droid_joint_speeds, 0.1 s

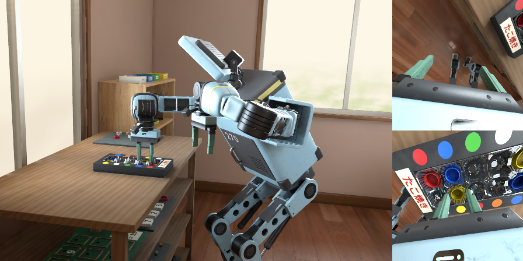R joints 125 25 -86 99 90 -94 20, 517 -78 42, 0 -1 -100, 80 -59 0, 38. L joints 135 40 -77 131 -73 100 -87, 373 144 132, 1 1 -100, 0 -100 -1, 110. Torso joints 256. Base. Camera 1024 1337 453, -45 -87 -19, -89 45 4

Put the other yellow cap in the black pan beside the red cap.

[0.00, 0.00, 0.00, 0.00, 0.00, 0.00, 0.00, 0.60, 0.00, 0.00, 0.00, 0.00, 0.00, 0.00, 0.00, 0.00, 0.000, 0.000, 0.000, 0.00]
